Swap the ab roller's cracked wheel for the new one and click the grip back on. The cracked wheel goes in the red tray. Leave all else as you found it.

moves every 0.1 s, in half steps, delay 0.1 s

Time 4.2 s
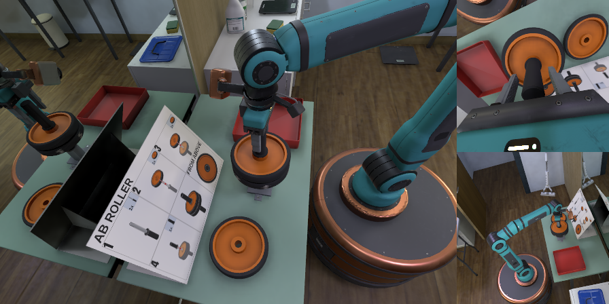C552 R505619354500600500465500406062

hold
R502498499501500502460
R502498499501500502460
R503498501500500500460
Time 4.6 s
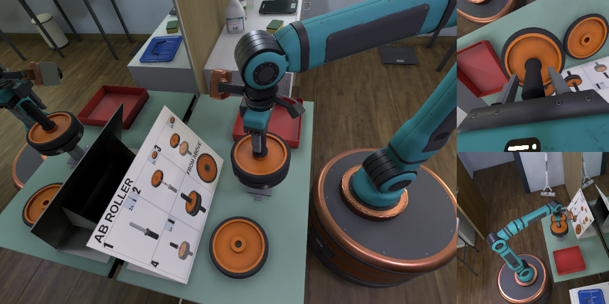C552 R505620354500600500465500406049

R501496502500500500461
hold
hold
hold
hold
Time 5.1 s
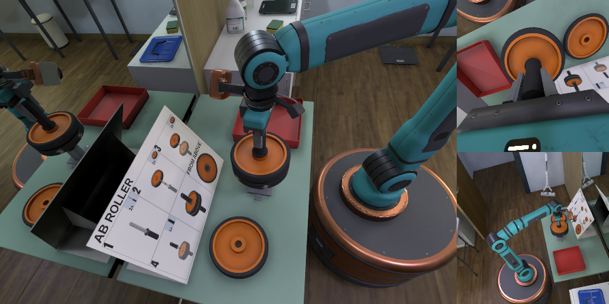C552 R505620354500600500465500406032

hold
hold
R503496501
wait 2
R503488501
R503478501
R503454501
R503436501
R503414501
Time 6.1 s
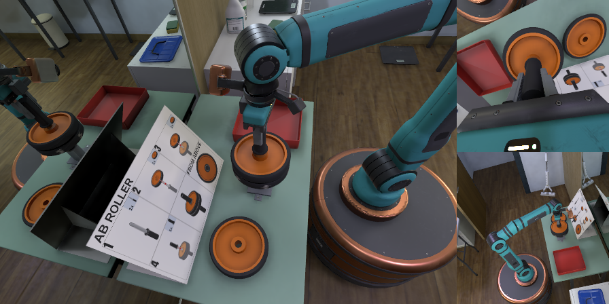C552 R505615354500600500465500406032

R503406501
R503412501
R503426501
R502448499
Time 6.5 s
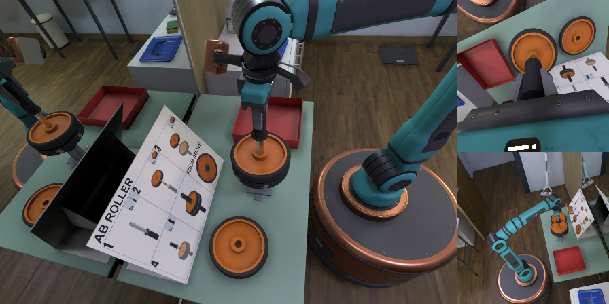C552 R505600354500600500465500406032

R502468499
R502484499
hold
hold
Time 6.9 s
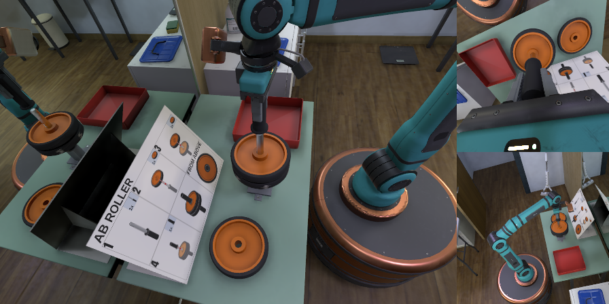C552 R505595354500600500465500406032

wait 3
R503498501
hold
hold
R511498506500506500500
R522496513500512500500
R542492526500524500500
R558490536500534500500
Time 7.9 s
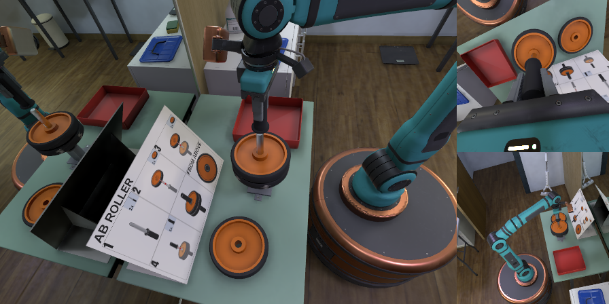C552 R506595355500600500462500407032

R570496543500542500500
R573510545500544500500
R573534547500546500500
R572560547500544500500
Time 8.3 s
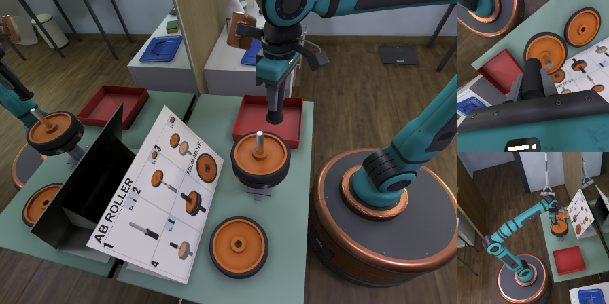C552 R516595361500600500442500418032

R568586542502542499500
R562606538503536500500
R555618532503532500500
R546626529502528501500
